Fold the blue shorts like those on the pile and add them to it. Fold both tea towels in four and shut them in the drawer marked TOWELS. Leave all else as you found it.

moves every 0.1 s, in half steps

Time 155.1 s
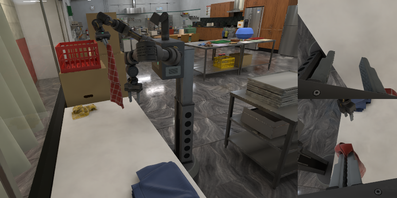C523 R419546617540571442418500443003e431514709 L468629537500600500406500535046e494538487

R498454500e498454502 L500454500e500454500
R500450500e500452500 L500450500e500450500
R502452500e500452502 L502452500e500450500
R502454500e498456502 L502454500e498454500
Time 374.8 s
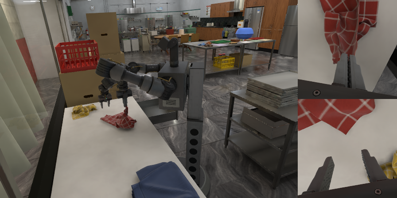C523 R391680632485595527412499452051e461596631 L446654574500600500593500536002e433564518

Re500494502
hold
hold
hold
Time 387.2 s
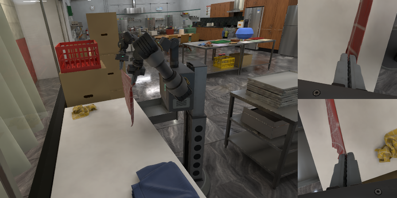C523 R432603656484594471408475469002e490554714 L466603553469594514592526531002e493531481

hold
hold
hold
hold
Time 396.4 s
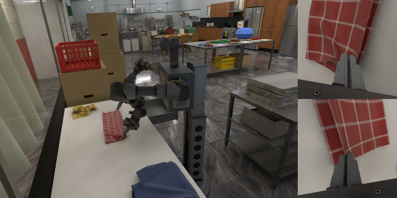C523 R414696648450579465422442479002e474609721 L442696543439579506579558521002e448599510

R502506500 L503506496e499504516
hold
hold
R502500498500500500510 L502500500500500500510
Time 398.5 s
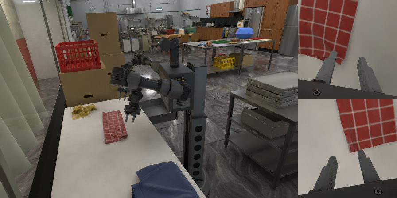C523 R427673649480594473407473475038e471592719 L454673550470594513593526525038e456573495

R500490498501500496503 L500492502502500498503
L500498500500500500500
hold
hold
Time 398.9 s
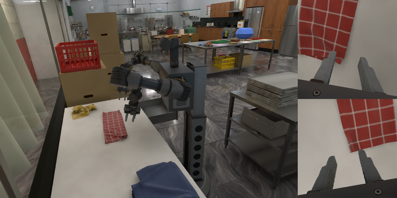C523 R427673649481594473407474475041e471590718 L454673550470595513593526525041e456572494

hold
hold
hold
B500500499
B500500491
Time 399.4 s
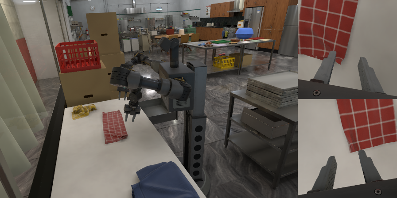C523 R427673649481594473407474475041e471590718 L454673550470595513593526525041e456572494

B500500476
R502500502 L500500502 B500500457
B500500442
R503500507 L501500506 B500500432
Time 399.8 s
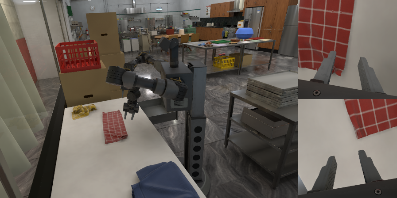C523 R435673662478595476405474485041e486590726 L451673560472595516595526515041e447572505

B500500429
B500500431
B500500437
B500500448
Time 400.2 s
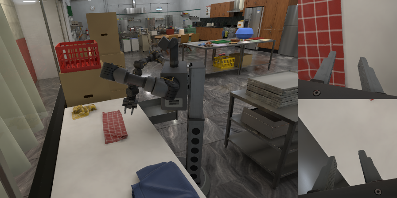C523 R454673684474594480403474504041e516590736 L449673581476595521596526496041e435572527

B500500463
R498500498 B500500481
R497500496 L499500496
R497500494
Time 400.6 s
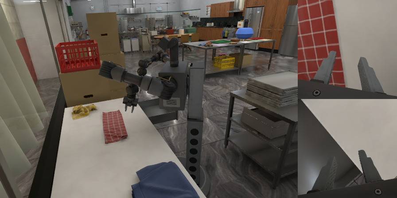C523 R461673691472594482404474511041e527590738 L449673589477595523596526489041e431572536

hold
hold
hold
hold
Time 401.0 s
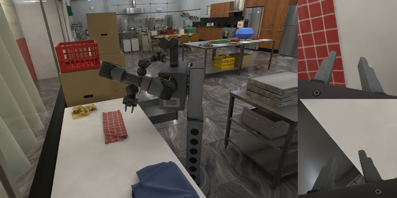C523 R461673690473594482404474511041e526590738 L449673588477595523596526489041e431572535

hold
R490500488500508498500 L483500495499486496500
R480500477499514496503 L466500490499474492503
R475500470499518496500 L455500487498464490500
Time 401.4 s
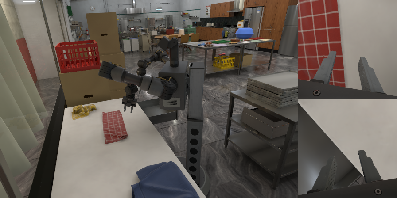C523 R459673688473595483404475515043e523589737 L446673587477595521597524497044e431572533

R474500466499518496500 L455502487500464490503
R476500464497518496500 L458502489500464490500
R477498461497520496504 L460500489498464490500
R479498459497520496500 L460500491498464490500
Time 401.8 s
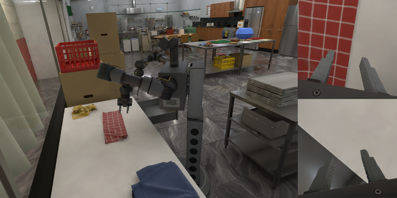C523 R454673681473595485406478527048e513588733 L438673585480597515596517520047e430573528

R478498455499518496500 L462500490498464490504
R478500453499518494500 L462500490498464490500
R478500451499518494504e440484459 L462500490499464492503e501496496
R477500449497520496500e442484459 L462500492499466492500e501498496
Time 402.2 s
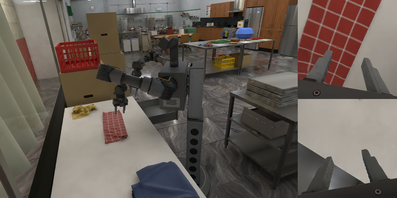C523 R450673672475596488410482539052e502586726 L430673583483598510590511543054e430574526

R479500447497520496500 L464500494498464490500
R479500445499518496500 L466500493498464490500
R480500444499518496503 L466502493498464490504
R478500443499518496500 L467502495498466490500
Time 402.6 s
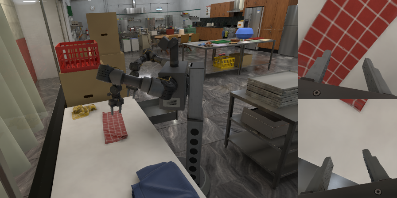C523 R446673662476597490415484550055e491583717 L424674582488599505577506563058e429575525

R480500442497518496500 L467500495500466490503
R480500441497518496500 L469500497501464492500
R479500439497520496505 L469500497499464492500
R478500439499520494500e451490435 L471502497498464490500
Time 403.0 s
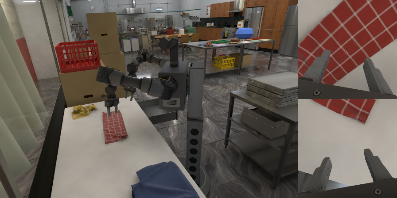C523 R441673650477597492422487561060e481583707 L417674581494600503560502580061e429577525

R479500437499522494500e454488435 L471500497498464490504
R478500433499524494500 L471502499498464490500
R482502428497526494505 L474502500498466490500
R481504426497528494500 L474504500498466490500
